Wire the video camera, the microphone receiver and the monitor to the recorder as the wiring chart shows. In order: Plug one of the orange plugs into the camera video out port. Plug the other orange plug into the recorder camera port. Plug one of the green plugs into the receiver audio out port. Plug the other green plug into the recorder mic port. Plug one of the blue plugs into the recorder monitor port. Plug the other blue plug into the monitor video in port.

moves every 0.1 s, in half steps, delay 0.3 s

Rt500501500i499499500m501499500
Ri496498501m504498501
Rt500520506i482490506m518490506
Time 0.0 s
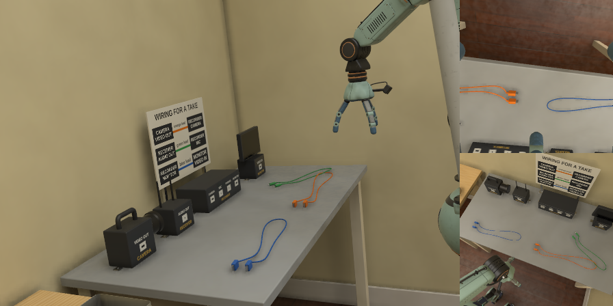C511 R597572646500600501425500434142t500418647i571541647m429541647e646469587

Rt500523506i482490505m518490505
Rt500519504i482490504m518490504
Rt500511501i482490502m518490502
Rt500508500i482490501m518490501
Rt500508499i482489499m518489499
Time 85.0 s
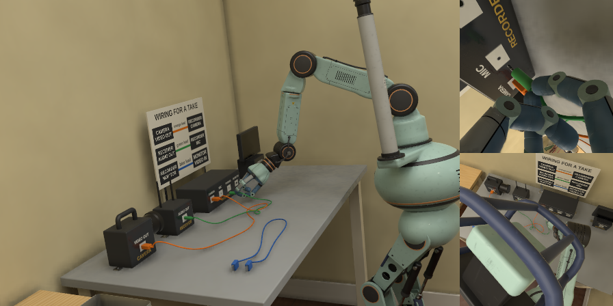C511 R488635719418553480544537418013t500527600i508499640m492500640e568521728

R490498503500498500500
R490500497
R489502493
R489502495
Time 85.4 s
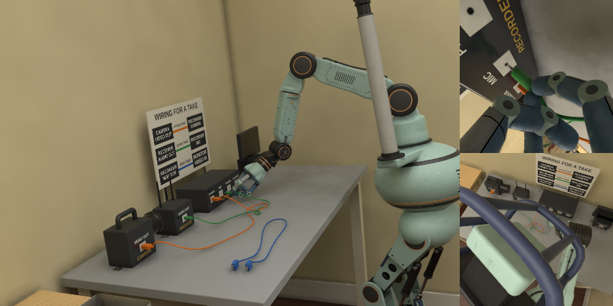C511 R484635721418553478546536419013t500527600i508499640m492500640e568522729

R492500499
R494500503
R494500505
R493498507
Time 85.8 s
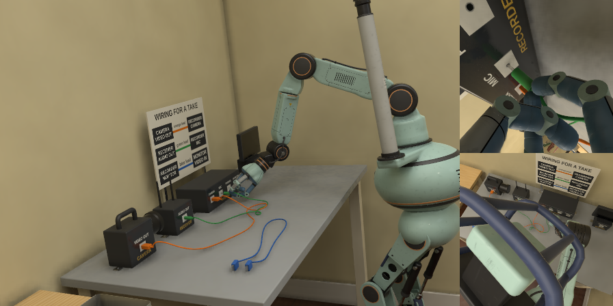C511 R482635720418553478546536419013t500527600i508499640m492500640e567523728

hold
hold
hold
R491500507t500501501
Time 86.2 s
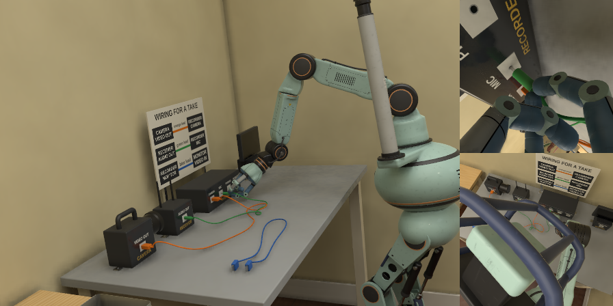C511 R481635721419554478546536419014t500527600i508501640m492502641e568523728

R485500509t500501502
R483500512t500501502
R481498514
R477498514t500499498i487495492m512493491
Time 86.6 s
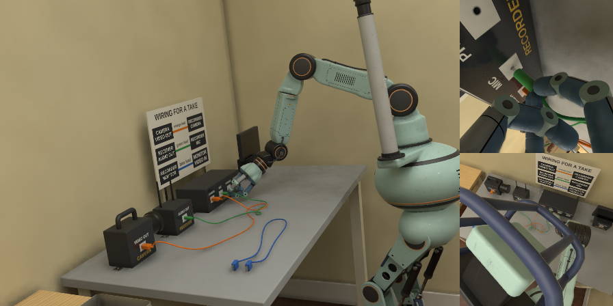C511 R481635721419554478546536419014t500528600i508502640m492503641e567523729

R475498514
hold
hold
hold
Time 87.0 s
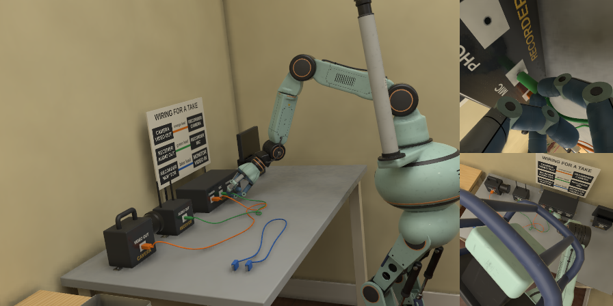C511 R478635723419554477546536419016t500528601i509505641m492506641e567524729

R490500503
R496500498
R502502496
R506502495
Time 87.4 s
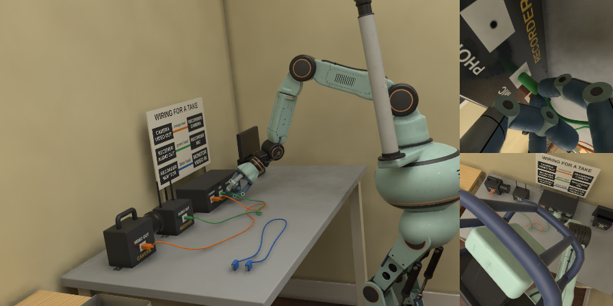C511 R478635723419554477546536419016t500527600i508505641m491507641e567524729

R504500498
hold
hold
Ri508505500m493504499
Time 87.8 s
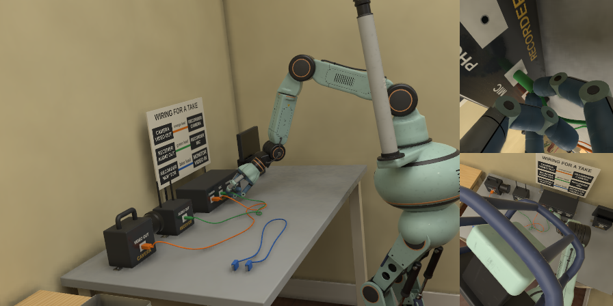C511 R479635722418553478546536419014t500527600i508500640m491502640e567524729

Ri507505499m493505499
R502500500m493505499
Rt500500501i511508504m490507503
Rt500501502i506506505m496504505
Ri501503504m501502503
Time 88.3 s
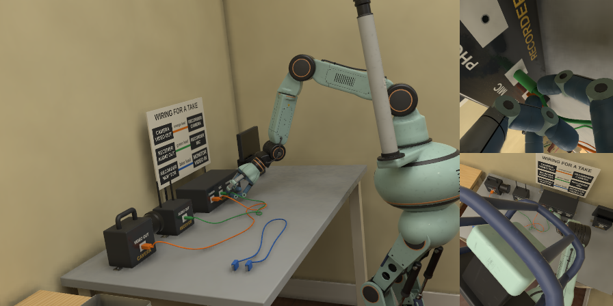C511 R479635722418553478546536419022t500527600i514504639m485505639e567524729

Rt500501502i498501503m503500503
Rt500500501i499500503m501500503
Rm500501503
hold
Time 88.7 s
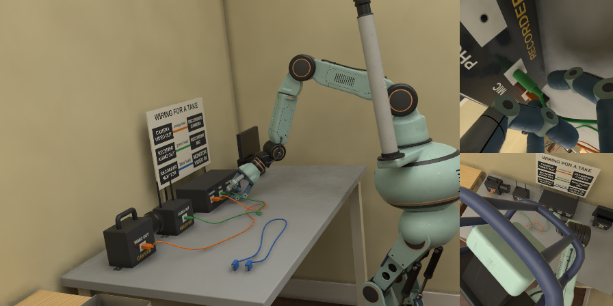C511 R479635722418553478546536419030t500528602i518510644m482509643e567524729

Ri500500501
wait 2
R504494502
R509486505
R517476508
R525464510
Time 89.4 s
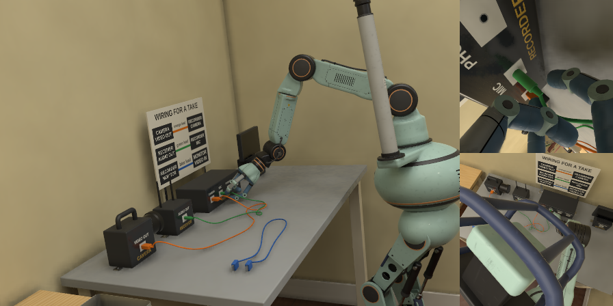C511 R480634722418553478546536419031t500528602i519510647m482510646e567523729

R530450503
R531442491500498500500
R526448473506490499500
R518462454512480501500
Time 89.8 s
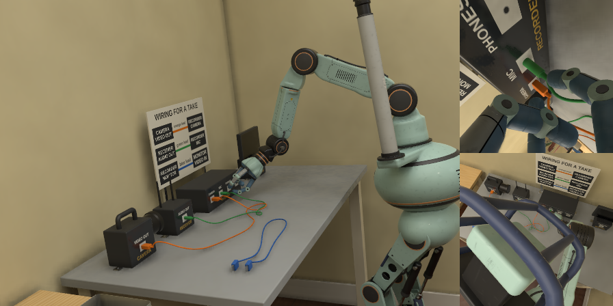C511 R485627724418553478546536419031t500528602i519510647m482510646e572515729

R508480435518468502500
R501496424522458504500
R494502418525454506500
R494504414527452507500
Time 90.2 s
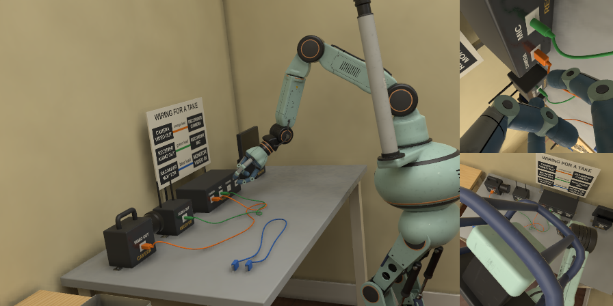C511 R489618714422555471556543430031t500528602i519510647m482510646e576507725

R496504414527452511500
R496506416525454512500
R496506418525454512500
R496506418525454514500
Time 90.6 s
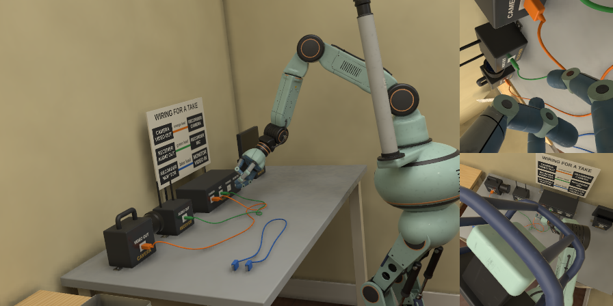C511 R489619695431558457572559463031t500528602i519510647m482510646e574507719

R494504418524456516500
R496504420524456518500
R496504420524454518500
R494504420524456518500
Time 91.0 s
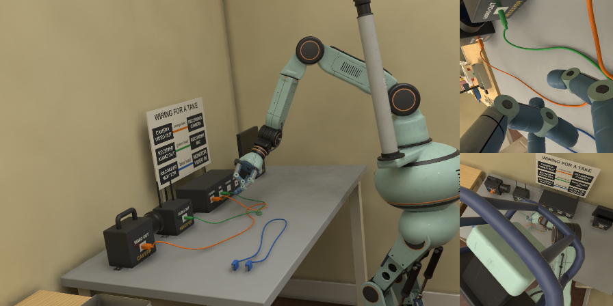C511 R488620676441561447572570502031t500528602i519510647m482510646e571509711

R494506420524456520500
R497506422522456522500
R496504420522456524500
R496504420522458524500
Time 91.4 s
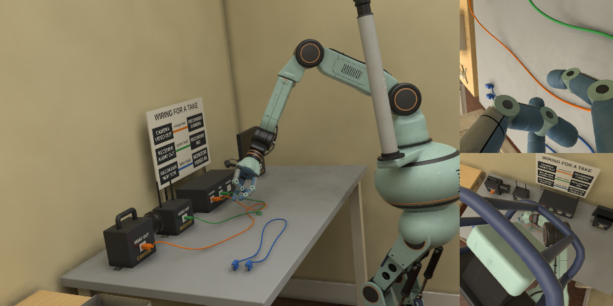C511 R487621658452564440554575537031t500528602i519510647m482510646e568512703

R496504418522458524500
R496504420521458526500
R497504422519458526500
R496504420521458526500
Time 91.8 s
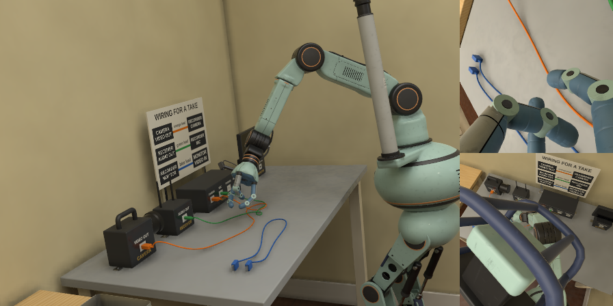C511 R486623640460567438523573564031t500528602i519510647m482510646e566515693

R497506422521460528500
R496506420519460530500
R496504420519458530500
R496504420519460530500
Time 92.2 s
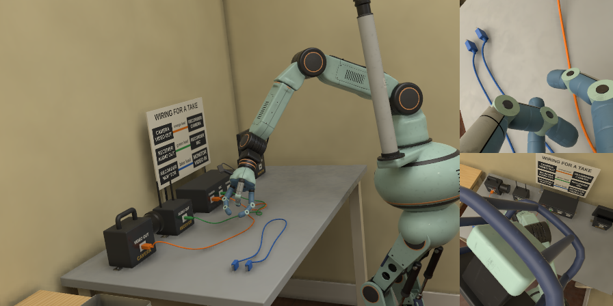C511 R486624622466570437486563577031t500528602i519510647m482510646e565520683

R496504418517460533500
R496506418517462535500
R496506418517462535500
R496504420517462535500
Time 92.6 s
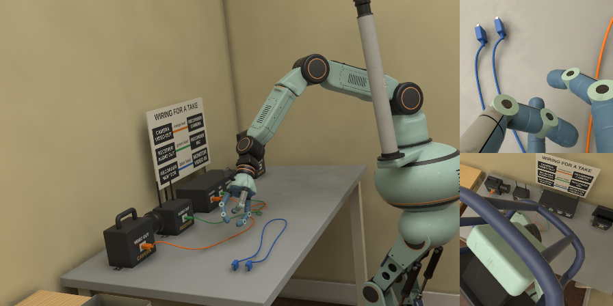C511 R485625604469571437449543574031t500528602i519510647m482510646e565526673

R497504422515464535500
R497508422513466535500
R498520438511474529500
R498528458508482519500
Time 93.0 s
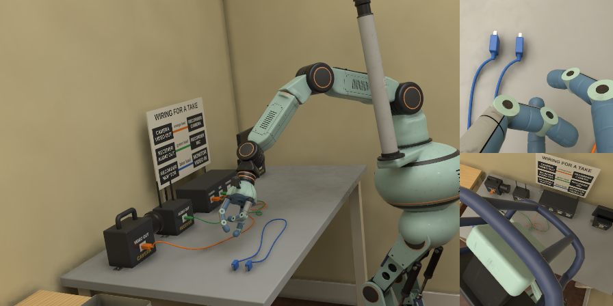C511 R484626586468572438421517560031t500528602i519510647m482510646e566533662

R498528478503490510500
R499522494500498504500
R500512500
R500504500
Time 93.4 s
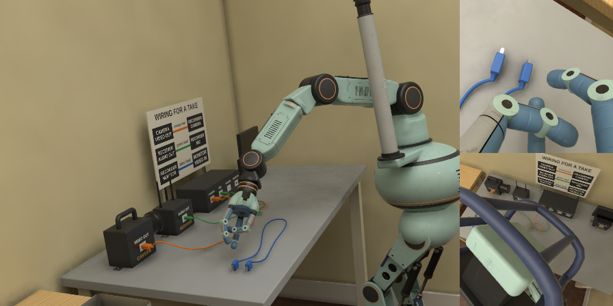C511 R484631576467571438412500547031t500528602i519510647m482510646e566542656

hold
hold
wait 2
Rt500489523
Rt500485526
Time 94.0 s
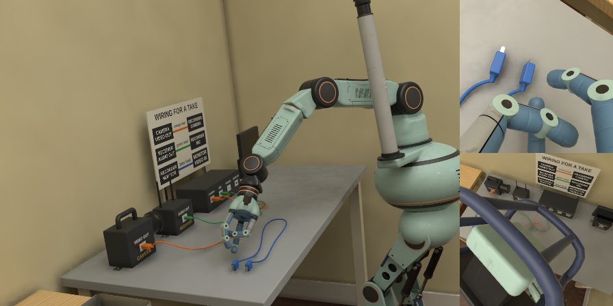C511 R484633576466571438412500548031t500528602i519510647m482510646e566543656

Rt500484523
Rt500483515
Rt500482512
Rt500482511
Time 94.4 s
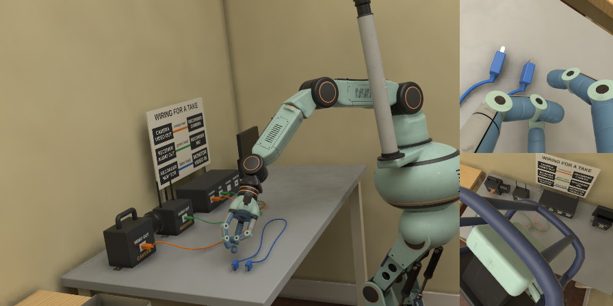C511 R484633576466571438412500548022t500514628i519510647m482510646e566543656

Rt500484506
Rt500489502
Rt500492501
Rt500498499
